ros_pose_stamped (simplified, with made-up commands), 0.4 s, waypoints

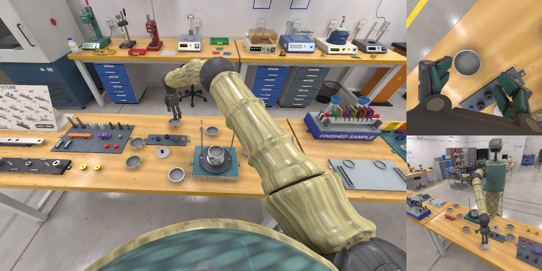R 996 -57 106, -2 0 -100, -96 -27 2, 94. Base. Head -15 46. Camera 128 -21 782, 67 -18 -72, -26 -97 0
pose: {position: {x: 0.9964, y: -0.0573, z: 0.1059}, orientation: {x: 0.796, y: -0.605, z: -0.008, w: 0.005}}
gripper: {position: 0.0945}
base: {forward: 0.0000, left: 0.0000, turn_left: 0.000}
head: {pan: -0.264, tilt: 0.806}

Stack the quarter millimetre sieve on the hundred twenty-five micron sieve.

pose: {position: {x: 1.0153, y: -0.0487, z: 0.0577}, orientation: {x: 0.796, y: -0.605, z: -0.001, w: 0.001}}
